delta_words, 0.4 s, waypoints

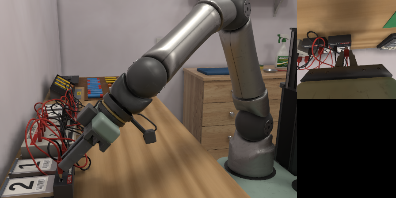R -157 265 544, -69 71 -14, 20 0 -98, 15. Camera 335, 0 25 97, 100 0 0

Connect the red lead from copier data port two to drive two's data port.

R down 6 tipaway 0 close 15
